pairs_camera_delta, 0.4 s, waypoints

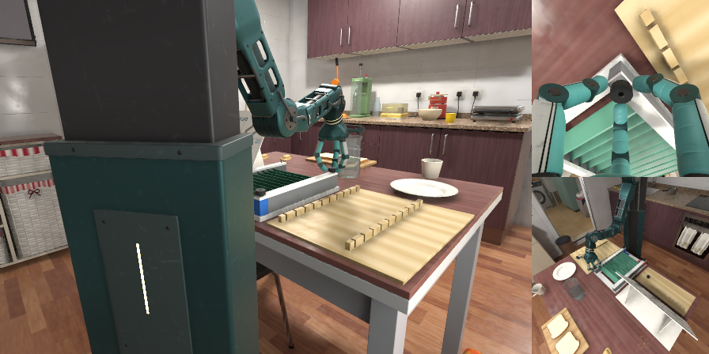R 224 -35 1003, 2 97 26, -44 24 -86, 34, tips 0 -25 153, 22 13 153, -22 13 153. Base. Camera 322, -2 -96 -26

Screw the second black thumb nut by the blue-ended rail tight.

position x=+0 y=+1 z=-1 rotation rx=-1.1 ry=-36.9 rz=-10.1 thumb thumb_x=+0 thumb_y=+0 thumb_z=+0 index index_x=+1 index_y=+0 index_z=+0 middle middle_x=-1 middle_y=+0 middle_z=+0 | base forward=+0 left=+0 turn_left=+0.0
